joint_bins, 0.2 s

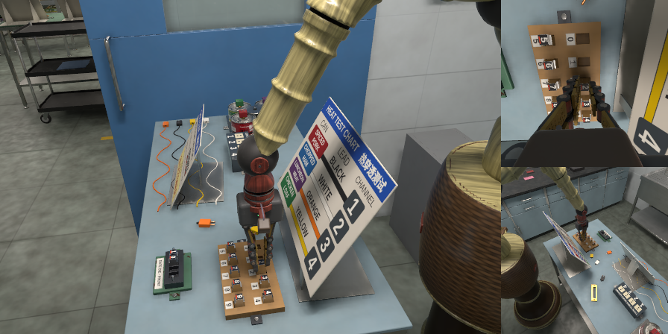R joints -29 37 23 94 0 26 86, 539 278 909, 0 0 -100, -85 -53 0, 15. Torso joints 351. Base. Camera 274 881 1566, 36 -77 -52, -91 -40 -4

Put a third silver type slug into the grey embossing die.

129 123 123 126 129 140 127 16 128 128 128 128
